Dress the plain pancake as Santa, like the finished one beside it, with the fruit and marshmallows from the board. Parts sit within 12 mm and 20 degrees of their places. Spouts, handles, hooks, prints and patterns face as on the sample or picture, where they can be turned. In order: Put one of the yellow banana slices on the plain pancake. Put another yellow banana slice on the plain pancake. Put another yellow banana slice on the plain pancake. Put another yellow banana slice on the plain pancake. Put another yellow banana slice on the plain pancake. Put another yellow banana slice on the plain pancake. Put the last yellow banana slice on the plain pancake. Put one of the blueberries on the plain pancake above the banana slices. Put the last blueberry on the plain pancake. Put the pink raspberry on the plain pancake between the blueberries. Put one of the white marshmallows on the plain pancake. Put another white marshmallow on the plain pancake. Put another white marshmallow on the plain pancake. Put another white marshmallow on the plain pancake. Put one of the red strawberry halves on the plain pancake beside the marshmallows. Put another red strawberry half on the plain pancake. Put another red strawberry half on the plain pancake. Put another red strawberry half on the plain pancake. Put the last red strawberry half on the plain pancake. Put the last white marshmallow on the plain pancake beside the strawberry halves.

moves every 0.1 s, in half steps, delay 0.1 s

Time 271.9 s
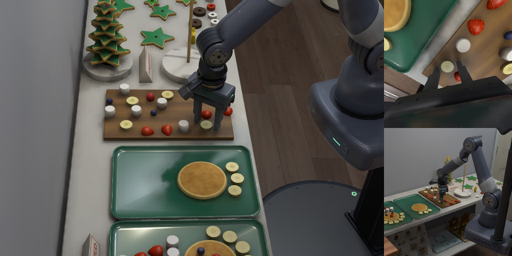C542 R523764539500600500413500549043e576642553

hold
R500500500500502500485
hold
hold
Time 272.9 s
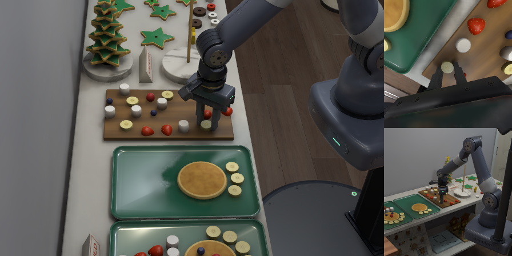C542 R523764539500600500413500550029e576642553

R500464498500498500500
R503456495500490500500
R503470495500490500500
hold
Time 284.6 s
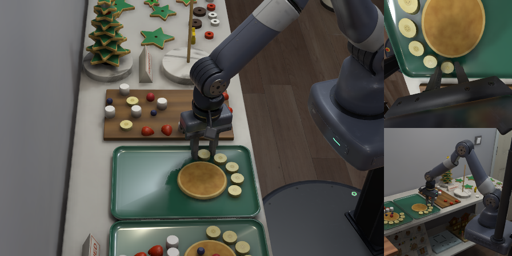C542 R520766515500600500406500465034e573648541

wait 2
R502480500
R500462502
R496454507500504500500
R488454515500510500509
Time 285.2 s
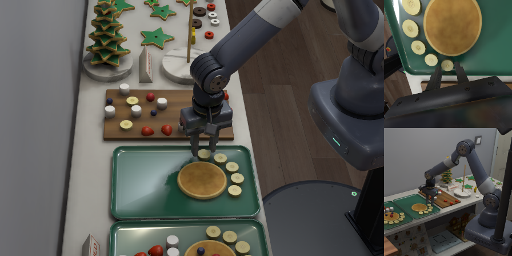C542 R520761515500600500406500465034e576645543

R470460529500516500500
R456470544500518500500
R444484556500518500500
R437494562500518500500
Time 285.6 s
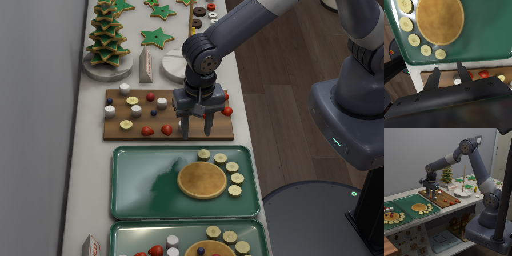C542 R512753523500600500403500477043e574645548

R434500566500520500500
R436500566500520500500
R436500564500518500500
R434500564501518502500
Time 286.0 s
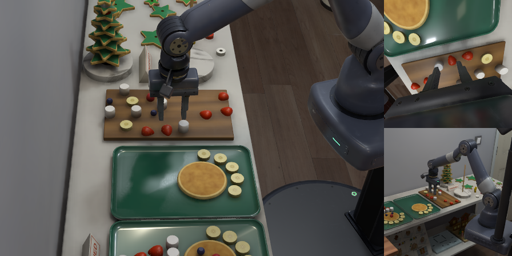C542 R497753537501600500400501491043e565651554

R434500564501518502500
R438500565500518500500
R441506561500518500500
R447514553500518500500
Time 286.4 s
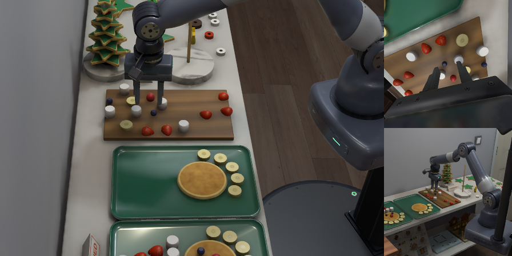C542 R483753551500600500400500505043e556659560

R462516536500516502500
R478512523501514502500
R491504512
R499500504500502500500
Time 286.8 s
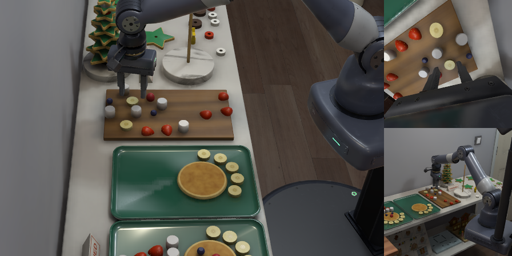C542 R475756558500600500401500516043e552664562

hold
hold
R502512500
R502524500
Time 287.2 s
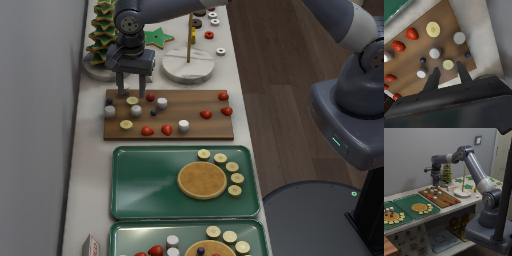C542 R475757558500600500401500517043e551664562

R504528499
R504524499
R502518500
R502512500
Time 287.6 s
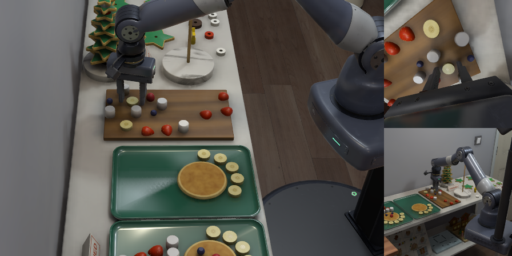C542 R475763558500600500401500516043e550666562

hold
hold
hold
R501498502500500500485
hold
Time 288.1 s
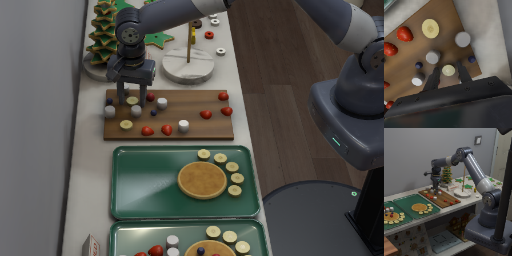C542 R475764558500600500401500516043e550667562

hold
hold
hold
hold
